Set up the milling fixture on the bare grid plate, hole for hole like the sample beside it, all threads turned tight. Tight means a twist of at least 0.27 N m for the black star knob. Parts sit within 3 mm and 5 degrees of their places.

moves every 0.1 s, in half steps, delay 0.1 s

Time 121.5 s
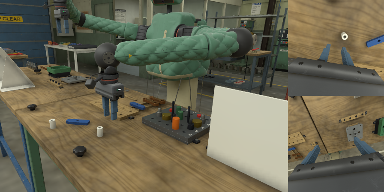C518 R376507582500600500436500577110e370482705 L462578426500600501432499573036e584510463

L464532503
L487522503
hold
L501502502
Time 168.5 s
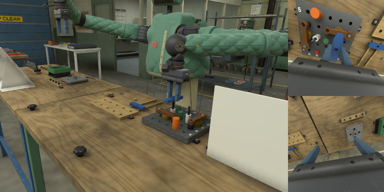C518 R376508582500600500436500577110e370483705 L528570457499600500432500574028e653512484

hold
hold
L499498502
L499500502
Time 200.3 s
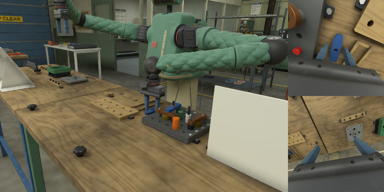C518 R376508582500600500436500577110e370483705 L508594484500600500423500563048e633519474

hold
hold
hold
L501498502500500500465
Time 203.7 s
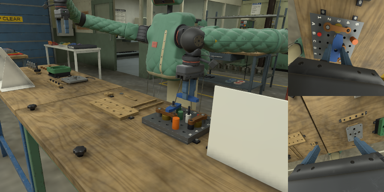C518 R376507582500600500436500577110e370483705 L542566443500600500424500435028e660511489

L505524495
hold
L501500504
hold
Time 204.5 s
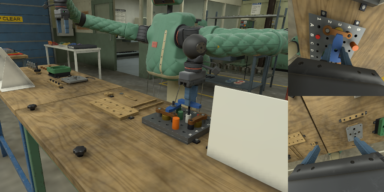C518 R376507582500600500436500577110e370483705 L542570442500600500427500432028e661511490

L499502502
L499506502
L501508504
L501508504
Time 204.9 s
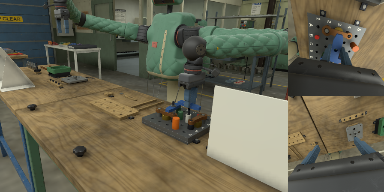C518 R376507582500600500436500577110e370483705 L542572442500600500427500432028e660511489

L501508504
L501506502
L501506502
L499506504
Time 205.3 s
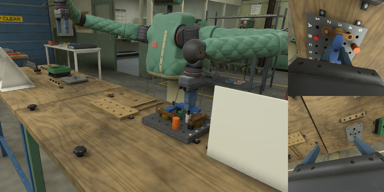C518 R376507582500600500436500577110e370483705 L542574442500600500427500432028e660511489

L499508504
L501508504
L501508504
L499506504
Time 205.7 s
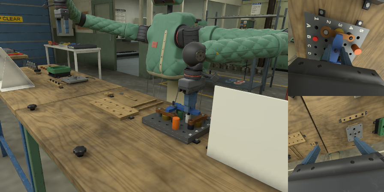C518 R376507582500600500436500577110e370483705 L543577442500600500427500432028e660511489

L499506502
L499508504
L501506504
hold
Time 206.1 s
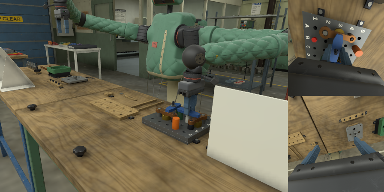C518 R376507582500600500436500577110e370483705 L543579442500600500427500432028e660511489

hold
L499498504500500500510
L499498504500500500506
hold
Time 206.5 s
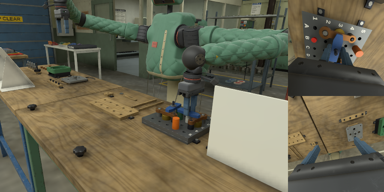C518 R376507582500600500436500577110e370483705 L542579442500600500427500432035e660511489

hold
L502496501
L502486501
L501472502
L498460508500508500500
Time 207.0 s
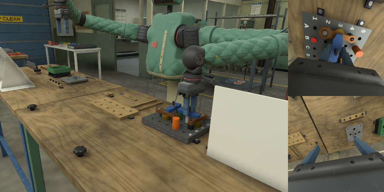C518 R376507582500600500436500577110e370483705 L542578442500600500427500432034e660511489

L497452512500520500518
L495458517500530500500
L495470519500534500500
L494484521500538500500
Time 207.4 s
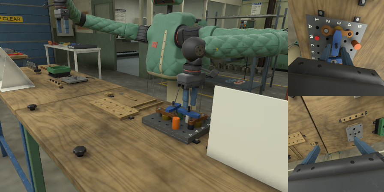C518 R376507582500600500436500577110e370483705 L542570444500600500417500444048e661511489

L495488519500540500500
L494492521500540500500
L494494521500538500500
L494494521500538500500
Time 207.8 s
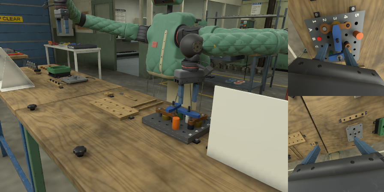C518 R376507582500600500436500577110e370483705 L540569448500600500405500469052e660511489

L494494521500538500500
L494496521500540500500
L494498521500540500500
L494496521500540500500
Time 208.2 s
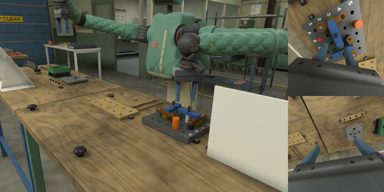C518 R376507582500600500436500577110e370483705 L539569452500600500400500496052e660511489

L494496521500538500500
L494496521500538500500
L494496521500538500500
L494496521500538500500
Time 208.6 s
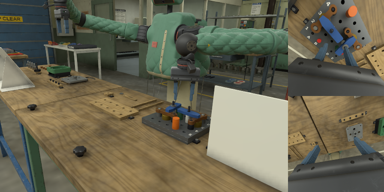C518 R376507582500600500436500577110e370483705 L537569455500600500403500524052e660511489

L494498521500538500500
L494500521500540500500
L494500521500540500500
L494504521500538500500
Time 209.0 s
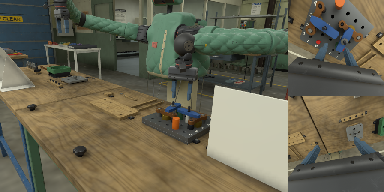C518 R376507582500600500436500577110e370483705 L536569459500600500413500550052e659511489

L494510521500538500500
L495522519500534500500
L496536515500528500500
L497538510500518500500
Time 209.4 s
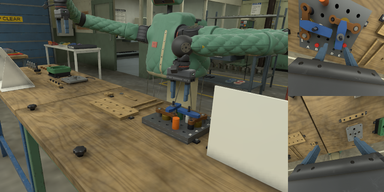C518 R376507582500600500436500577110e370483705 L535573463500600500428500570052e659511488

L500532506
L501516504
hold
hold
